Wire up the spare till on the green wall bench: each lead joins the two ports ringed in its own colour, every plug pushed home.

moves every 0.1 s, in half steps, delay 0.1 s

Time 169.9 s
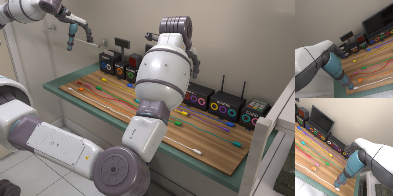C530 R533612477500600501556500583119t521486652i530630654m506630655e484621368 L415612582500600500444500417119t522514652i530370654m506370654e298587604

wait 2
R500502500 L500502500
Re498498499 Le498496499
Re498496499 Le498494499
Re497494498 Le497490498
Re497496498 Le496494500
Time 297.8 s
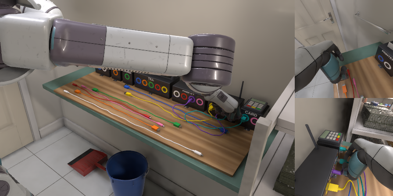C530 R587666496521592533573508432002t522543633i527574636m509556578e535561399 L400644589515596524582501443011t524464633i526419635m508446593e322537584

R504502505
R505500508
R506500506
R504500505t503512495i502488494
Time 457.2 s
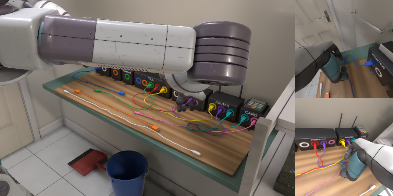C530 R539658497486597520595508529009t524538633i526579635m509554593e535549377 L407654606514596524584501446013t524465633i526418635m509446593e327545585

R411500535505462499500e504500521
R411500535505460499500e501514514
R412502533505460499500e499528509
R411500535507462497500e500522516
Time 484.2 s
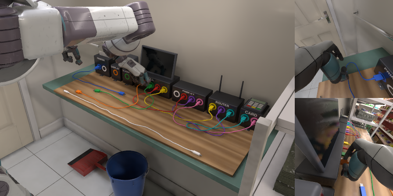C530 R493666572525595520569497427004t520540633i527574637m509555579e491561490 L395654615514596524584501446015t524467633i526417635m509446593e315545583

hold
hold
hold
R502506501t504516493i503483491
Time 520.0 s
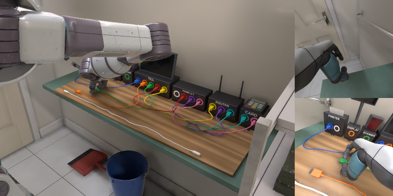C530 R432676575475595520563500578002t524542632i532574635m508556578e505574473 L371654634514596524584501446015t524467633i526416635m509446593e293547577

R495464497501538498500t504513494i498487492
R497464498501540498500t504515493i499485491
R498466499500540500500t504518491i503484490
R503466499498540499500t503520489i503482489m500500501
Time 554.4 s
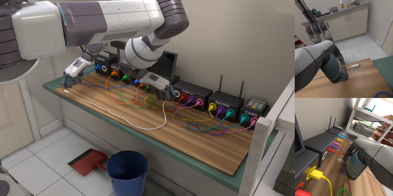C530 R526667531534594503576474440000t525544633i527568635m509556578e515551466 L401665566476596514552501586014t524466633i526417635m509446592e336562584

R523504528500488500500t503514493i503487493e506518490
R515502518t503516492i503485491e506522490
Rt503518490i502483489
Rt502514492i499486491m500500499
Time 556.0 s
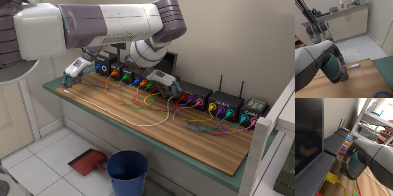C530 R531667538531595500578474443000t526544633i528568635m509557578e514555466 L401665566476596514552501586014t524466633i526417635m509446592e336562584

R505498508 L500498500
R506498509
Rt502510495i502491495m500499500
Rt502512494i502488494
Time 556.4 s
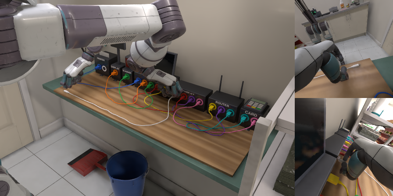C530 R532667539531595500578474443000t526544633i528569635m509557578e514555467 L401665566476596514552501586014t524466633i526417635m509446592e336562584

Rt502515493i502486492
Rt503517491i503484490
R503502507t503521488i503479486
R503500514t504523486i501475481
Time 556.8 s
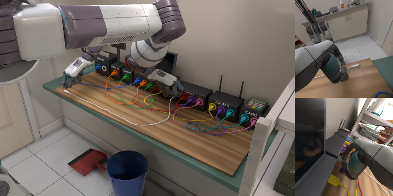C530 R532667539531595500578474442000t525545633i530569636m509556578e514556467 L401665566476596514552501586014t524466633i526417635m509446592e336562584

R509500515t506525485i505475483
R513500517t506525485
R515500518
hold
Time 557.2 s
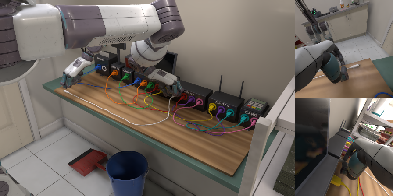C530 R533667540531595500578474442000t524545633i527569636m509556578e513556468 L400665565476596514552500586014t524466633i526417635m509446592e336562584

Rt504525485i506475482
R503500507
R500500500
hold
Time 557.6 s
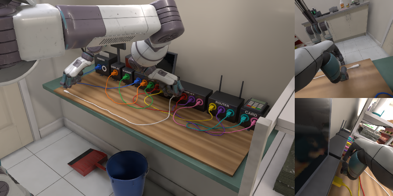C530 R533667540531595500578474442000t523545633i527569636m509556578e513556468 L401665566476596514552501586014t524466633i526417635m509446592e336562584

hold
hold
hold
R497502501t503519489i504480487 L490516508i500502500
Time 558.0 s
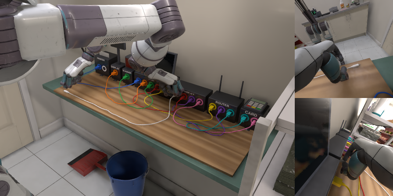C530 R533667540531595500578474442000t524545633i527569636m509556578e513556468 L401665566476596514552501586014t524466633i526417635m509446592e336562584

Rt501507497i501493497 L478532517t500497500i500504500e491506499
R497502498t500499500i499500500 L466544526
Ri500501500 L464544528t501498499i501503499
R497502498t500499500i500501500 L469542523t501491497i501509496m500500498
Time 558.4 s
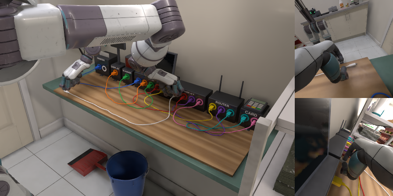C530 R533667540531595500578474442000t524544634i527570637m509556578e513556467 L396672569476596514552501586010t524464633i526421635m509446592e334564583

R497502498t500499500i500501500 L479538515t500499500i500501500m500500501
R498498496t500497500i500503500 L491530506t500499500i500503500m500501500
R498492496t500493500i499508499m500499504 L497524501t499503502i499496502m500500502
R494478491502500501500t500491500i498512498m500499507 L500512500t500502501
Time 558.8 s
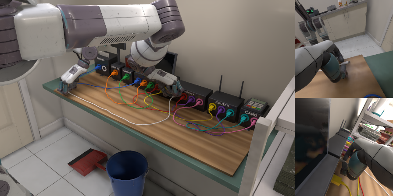C530 R532667540531595500578474443001t524542633i527572637m509556578e514555467 L392679572476596514552501586005t524461632i527424634m509446592e333567583

R487464483503502502500i499509499m500500507 L500506500
R470458456507504504500t500497500i499504500m500500508
R456456433510504506500m500500507 Lt499503502i500498501
R454458418511504509500i500499500m500500506
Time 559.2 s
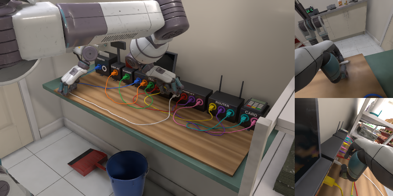C530 R528660534530595503577478441013t524535633i526582635m509555588e519549459 L393679572476596514552500586006t525460632i526423635m509446593e333567583

R456464415511506509500m500500504 Lt499503503i500497501
R457466413511506509500 Lt498504503i499497501
R457468413511506509500
R459468417509506508500 Li499498501
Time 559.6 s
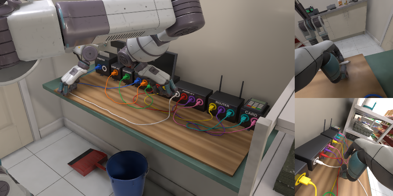C530 R518652517525596511577487437013t524535633i526582635m509554593e527543443 L393679572476596514552500586007t525461632i526421635m509446593e333567583

R462472420510506506500e527478430
R466474430510504506500 Lt498504503
R472476438507504507500
R476482450506504506500
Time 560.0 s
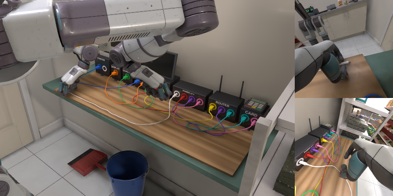C530 R511647501521596518575496434013t524535633i526582635m509554593e532540429 L393679572476596514552500586008t525462633i526421635m509446593e333567583

R482486464
R489492479502502501500
Li500500501
Lt498503503
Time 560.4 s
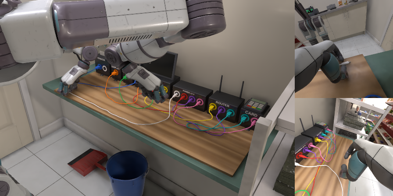C530 R507644494520596520574499433013t524535633i526582635m509554593e533539424 L393679572476596514552500586009t524462633i526420636m509446593e333567583

hold
hold
hold
hold
Li500500499
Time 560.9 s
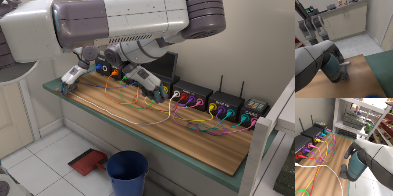C530 R507644495520596520574499432013t524535633i526582635m509554593e533539425 L393679572476596514552500586009t524463634i526421636m509446593e333567583

hold
Lt498502502
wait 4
Lt498501502
hold
hold
hold
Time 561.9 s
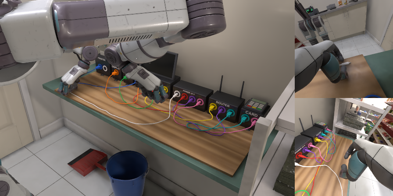C530 R507644495520596520574499432013t524535633i526582635m509554593e533539425 L393679572476596514552500586009t524463633i526421635m509446593e333567583

hold
hold
Lt499500502
hold
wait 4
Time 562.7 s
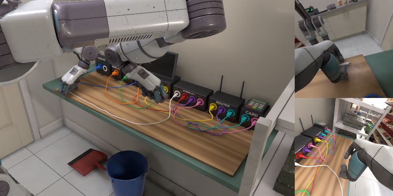C530 R507644495520596520574499432013t524535633i526582635m509554593e533539425 L393679572476596514552500586009t524463633i526421635m509446593e333567583

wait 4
Lt500500501
hold
hold
hold
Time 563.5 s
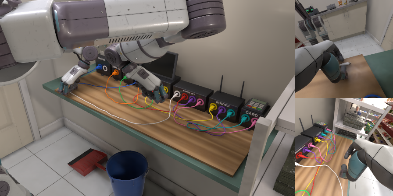C530 R507644495520596520574499432013t524535633i526582635m509554593e533539425 L393679572476596514552500586009t524462633i526421635m509446593e333567583

Lt500499501
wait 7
Lt501499501
hold
hold
hold
hold
hold
L495502501499504502500
